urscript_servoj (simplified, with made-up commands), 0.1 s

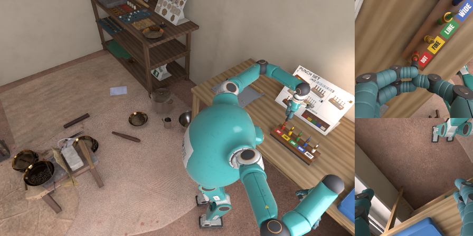R joints 121 120 -97 131 -71 93 124, 277 -403 238, 0 0 -100, 0 100 0, 126, tips 0 -75 146, 12 74 147, -12 74 147. L joints 87 61 -59 110 -88 100 -47, 439 183 183, 2 5 -100, -42 -91 -5, 0, tips 0 6 128, 12 -3 129, -12 -3 130. Torso joints 471. Base. Camera -325 -768 1306, 5 66 -75, 100 -8 0
right: servoj([2.1065, 2.0988, -1.6964, 2.2950, -1.2357, 1.6185, 2.1728])
right: rq_move(0)
right: set_thumb([0.000, -0.075, 0.146])
right: set_index([0.012, 0.074, 0.147])
right: set_middle([-0.012, 0.074, 0.147])
left: servoj([1.5164, 1.0687, -1.0268, 1.9216, -1.5326, 1.7459, -0.8213])
left: rq_move(255)
left: set_thumb([0.000, 0.006, 0.128])
left: set_index([0.012, -0.003, 0.129])
left: set_middle([-0.012, -0.003, 0.130])
set_torso([0.471])
set_base([0.000, 0.000, 0.0000])

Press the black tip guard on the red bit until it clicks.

left: servoj([1.4902, 1.0744, -1.0389, 1.9518, -1.5641, 1.7256, -0.8082])
left: set_thumb([0.000, 0.002, 0.125])
left: set_index([0.012, 0.000, 0.127])
left: set_middle([-0.012, 0.000, 0.128])
